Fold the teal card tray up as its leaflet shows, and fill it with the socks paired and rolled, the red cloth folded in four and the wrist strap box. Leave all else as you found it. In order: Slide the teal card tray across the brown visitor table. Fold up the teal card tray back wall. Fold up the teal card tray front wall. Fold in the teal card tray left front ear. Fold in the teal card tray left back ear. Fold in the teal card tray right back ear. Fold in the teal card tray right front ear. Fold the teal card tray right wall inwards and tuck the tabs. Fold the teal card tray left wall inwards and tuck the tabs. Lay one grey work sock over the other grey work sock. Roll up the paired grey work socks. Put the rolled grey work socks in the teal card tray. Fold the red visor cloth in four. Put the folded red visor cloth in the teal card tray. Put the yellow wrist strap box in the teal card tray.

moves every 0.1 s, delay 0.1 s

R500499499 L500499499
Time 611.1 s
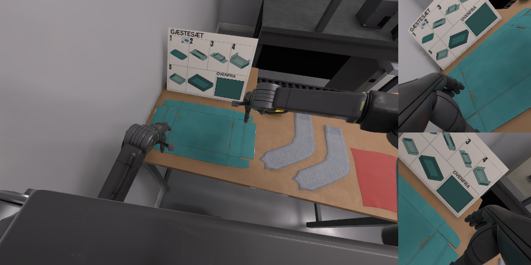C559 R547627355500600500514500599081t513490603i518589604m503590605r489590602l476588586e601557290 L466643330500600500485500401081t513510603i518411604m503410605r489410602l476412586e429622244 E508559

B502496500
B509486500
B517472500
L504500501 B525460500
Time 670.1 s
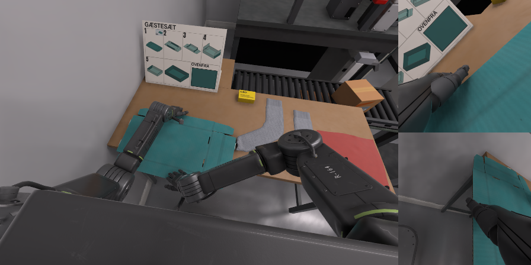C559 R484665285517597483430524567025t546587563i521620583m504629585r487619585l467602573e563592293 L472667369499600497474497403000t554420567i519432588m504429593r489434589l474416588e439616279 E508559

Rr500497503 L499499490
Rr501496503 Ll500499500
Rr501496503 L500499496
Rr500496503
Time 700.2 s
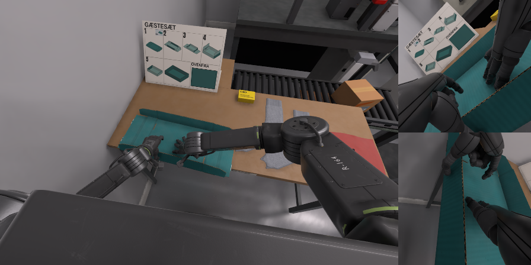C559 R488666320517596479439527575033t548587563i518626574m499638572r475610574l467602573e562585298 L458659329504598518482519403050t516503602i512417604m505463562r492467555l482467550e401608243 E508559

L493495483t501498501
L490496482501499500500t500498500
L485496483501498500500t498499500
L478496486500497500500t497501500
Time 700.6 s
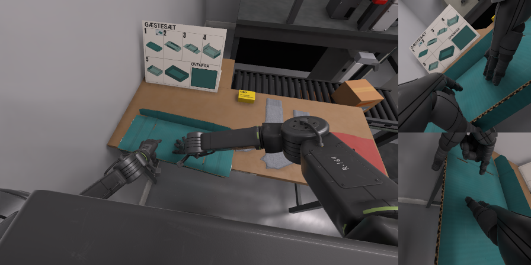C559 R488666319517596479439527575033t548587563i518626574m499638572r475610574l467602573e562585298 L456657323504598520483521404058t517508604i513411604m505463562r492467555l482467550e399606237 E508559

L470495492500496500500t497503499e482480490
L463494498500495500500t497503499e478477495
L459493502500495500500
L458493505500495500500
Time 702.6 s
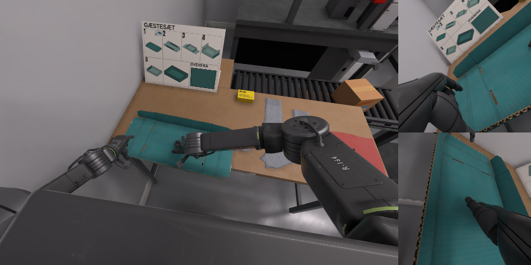C559 R487665320516597481439524575030t548587563i517624576m505634578r475610574l467602573e561585299 L426656328502598521493521402061t513511603i513411604m505463562r492467555l482467550e384591238 E508559

L499500499e498498502
hold
Rm504492510
R500500500500500500500 L501501500
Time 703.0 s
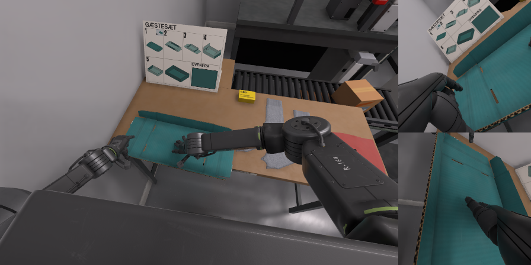C559 R488665320515597482439524576030t548587563i517624576m504633580r475610574l467602573e563585299 L427656328502598521493521402061t513511603i513411604m505463562r492467555l482467550e387593236 E508559

hold
hold
hold
hold
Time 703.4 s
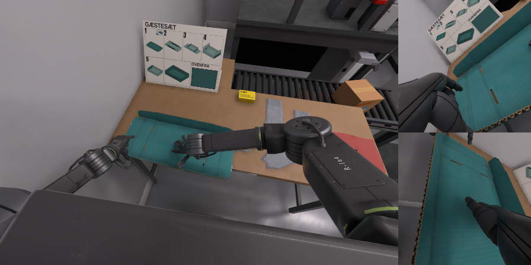C559 R488664320514598483439522576028t548587563i517624576m505631583r475610574l467602573e564585298 L428656328502598520493521402061t512511603i513411604m505463562r492467555l482467550e388593236 E508559

hold
Le510510491
Lt501499500e522521482
Le534531474
Le543536472
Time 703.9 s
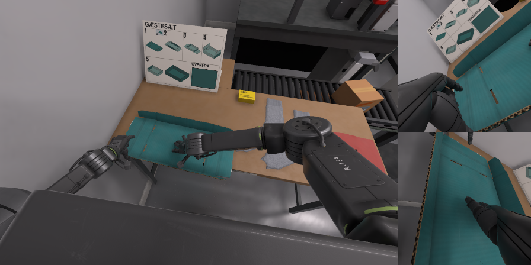C559 R488664320515597483439522576028t548587563i517624576m505631583r475610574l467602573e564585298 L428656328503598520493520402061t513511603i513411604m505463562r492467555l482467550e390595234 E508559

Le549537474
Le555537477
Le560536481
Le555530487
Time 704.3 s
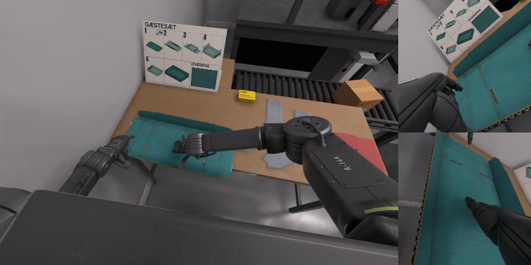C559 R488664320515597483439522576029t548587563i517624576m505631583r475610574l467602573e564584298 L428656328503598520493520402060t513510603i513411604m505463562r492467555l482467550e403605226 E508559

Lt499500500
L501500498
hold
hold
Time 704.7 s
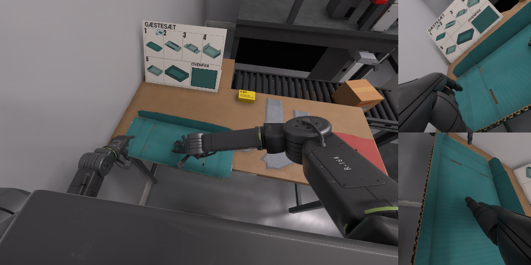C559 R488664320515597483439522576029t548587563i517624576m505631583r475610574l467602573e564584298 L428656328503598520493521402060t512510603i513411604m505463562r492467555l482467550e416613222 E508559

L500499499
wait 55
R501498498 L506498493
R502494498 L511497486501500500500
R503490502497498498500 L516496481
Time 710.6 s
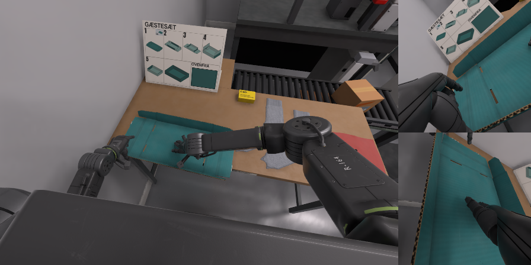C559 R488664320515597483439522576029t548587563i517624576m505631583r475610574l467602573e564584298 L428656328502598521493521402060t512510603i513411604m505463562r492467555l482467550e417613222 E508559

R505488505496497497500 L519496479502500501500
R507488511494495496500 L524497483
R508489514493495495500 L529499487502501501500
R508493515493494495500 L532501491e520504492
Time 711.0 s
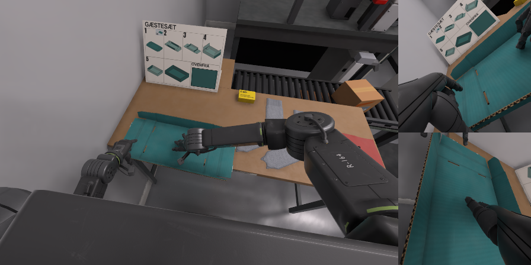C559 R489661322517596480438526574026t548587563i517624576m507625589r475610574l467602573e564581300 L433655322502598522493522403060t512510603i513411604m505463562r492467555l482467550e422612216 E508559

R507497514494495495500 L534501493501502500500e514502495
R505503510 L534501493e508501497
R503507505498498498500 L534501493501502500500e505501499
R502511501 L534501493e504501500
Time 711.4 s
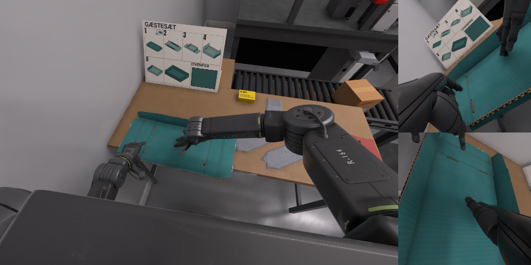C559 R491660325523594475436534569026t548587563i517624576m507625590r475610574l467602573e562578301 L441656320502597523492523403060t512510603i513411604m505463562r492467555l482467550e427613214 E508559

R502513500 L532502494501502500500e504502501
R502512500i499500500 L524501496e502502501
R501511500 L514501499e501501501
hold
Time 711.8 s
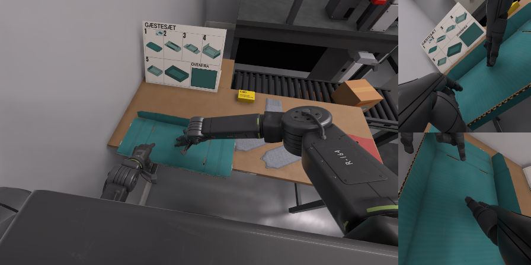C559 R491662328522595477434532568027t548587563i518625576m507628586r475610574l467602573e561579302 L452656319502597524490524403060t512510603i513411604m505463562r492467555l482467550e428614215 E508559

hold
hold
hold
hold
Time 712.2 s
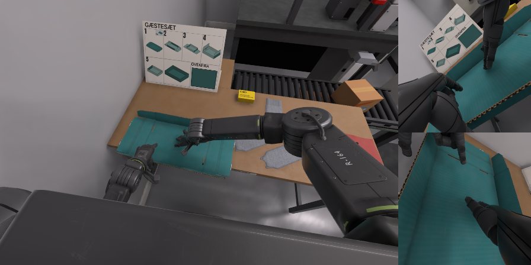C559 R491662328521595478434531569028t548587563i518625575m507630584r475610574l467602573e561580302 L453656319502597524490524404060t512510603i513411604m505463562r492467555l482467550e428614215 E508559

hold
L499501501
L498501501
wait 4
L500500501
L502496507
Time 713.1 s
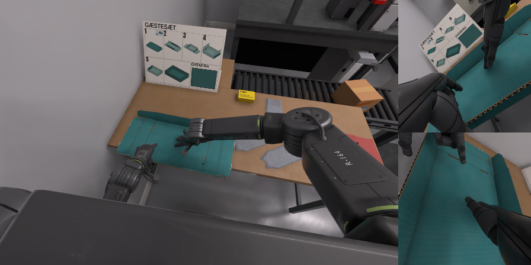C559 R491662328521595478434531569028t548587563i518625575m507630584r475610574l467602573e561580302 L453656319502597524490524404060t512510603i513411604m505463562r492467555l482467550e428614215 E508559

L503491513
L504489518
L504489519
L504491519
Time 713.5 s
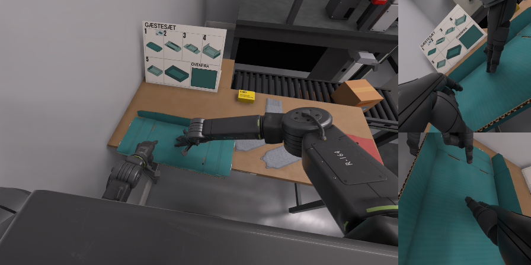C559 R491662328521595478434531569028t548587563i518625575m507630584r475610574l467602573e561580302 L454654322502597524490524404060t512510603i513411604m505463562r492467555l482467550e428615217 E508559

L504493518
L504496518t501500501
L505498518
L505500517
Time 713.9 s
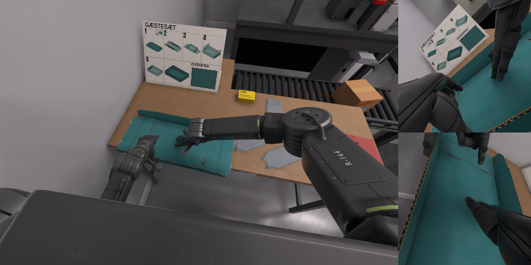C559 R491662328521595478434531569029t548587563i518625575m507631583r475610574l467602573e561580301 L455652327502597524490524404063t512513602i513411604m505463562r492467555l482467550e429618223 E508559

L504502515t502496501
L504504514
L503505513t503494502
L503506512t503494502
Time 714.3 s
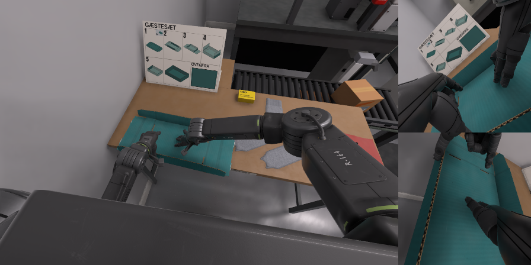C559 R491662328522595478434531569029t548587563i518625575m506631583r475610574l467602573e561580302 L456653332502597524489524403063t511513602i513411604m505463562r492467555l482467550e430619228 E508559

L502507511t503494502
L502507509t504492502
L502508507t504492502e496501507
Lt504492502
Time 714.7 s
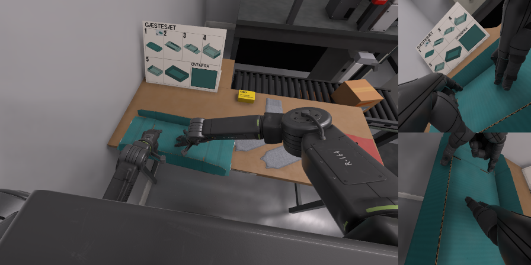C559 R491662328522595478434531569029t548587563i518625575m506631583r475610574l467602573e561580302 L457654334502597523489523403061t512511603i513411604m505463562r492467555l482467550e431620231 E508559

L501504504
Lt504496501
Lt504497500
hold
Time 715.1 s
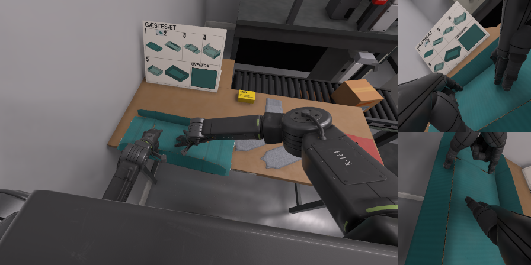C559 R491662328522595478434531569029t548587563i517625576m506631583r475610574l467602573e561580302 L457655335502597524489524403060t512509603i513411604m505463562r492467555l482467550e429620232 E508559

Lt504497500
Lt506497501
Lt506497501
Lt505496501
